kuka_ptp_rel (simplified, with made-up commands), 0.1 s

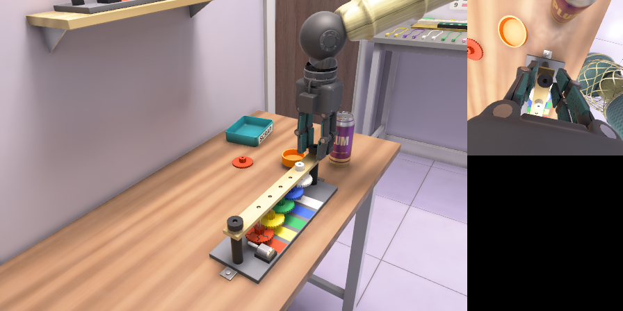R joints 142 31 46 107 -50 -70 -43, 681 -126 110, 0 0 -100, -100 -7 0, 36. Torso joints 399. Camera 294 456 488, 65 -57 -50, -69 -72 -6

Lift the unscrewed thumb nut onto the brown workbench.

PTP_REL {A1 1.60, A2 -1.57, A3 -2.45, A4 -0.02, A5 2.12, A6 1.60, A7 9.62}
